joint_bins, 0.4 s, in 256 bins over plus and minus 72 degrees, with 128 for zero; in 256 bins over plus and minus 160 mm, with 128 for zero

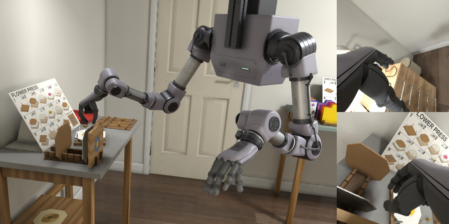R joints 13 19 100 -5 -92 47, 504 -445 157, -5 5 -100, 65 -75 -7, 25, tips 15 25 125, 22 64 125, 5 65 126, -11 40 66, -27 37 60. L joints -14 11 133 0 -69 0, 419 325 180, 23 18 -96, -97 9 -22, 96, tips 15 12 123, 26 -105 124, 5 -106 125, -16 -106 122, -40 -102 103. Torso joints 545. Base. Camera 1008 841 606, -57 -77 -28, -81 58 6

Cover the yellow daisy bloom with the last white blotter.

141 109 124 115 121 114 29 128 132 128 128 127 128 128 127 128 128 128 128 128 128 128 128 128 128 128 128 128 255 128 128 128 128 128 128 128 128 128 128 128 128 128 128 128 128 128 128 128
